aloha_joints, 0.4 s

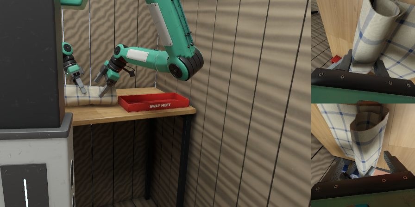R joints 8 30 -29 99 51 -60 -84, 531 -157 89, 29 53 -80, -88 -18 -44, 97. L joints 46 8 -73 63 79 -70 -30, 530 -82 65, -29 -43 -86, 90 19 -40, 46. Torso joints 871. Base. Camera -715 -153 373, 94 -21 -28, -21 -98 5
[0.802, 0.138, -1.282, 1.095, 1.370, -1.216, -0.519, 0.42, 0.148, 0.517, -0.507, 1.725, 0.891, -1.051, -1.469, 0.89, 0.871, 0.000, 0.000, 0.000]

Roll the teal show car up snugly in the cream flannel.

[0.829, -0.017, -1.180, 0.679, 1.634, -1.466, -0.735, 0.30, 0.058, 0.435, -0.537, 1.639, 0.817, -0.653, -1.684, 0.53, 0.871, 0.000, 0.000, 0.000]
